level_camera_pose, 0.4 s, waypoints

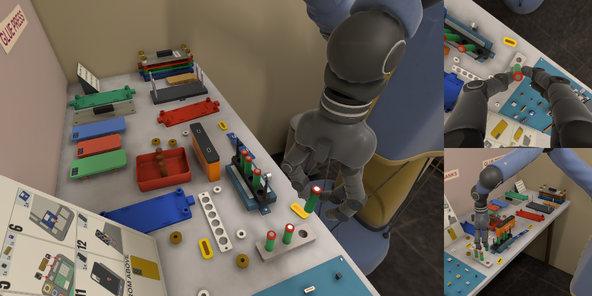R 158 374 293, 0 100 0, 78 0 -62, 22, tips 0 -17 176, 15 15 179, -15 39 178. Camera 530, -2 66 75, 100 2 0
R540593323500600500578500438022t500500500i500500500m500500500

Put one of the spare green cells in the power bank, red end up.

R533584331500600500592500462007t500508497i500487495
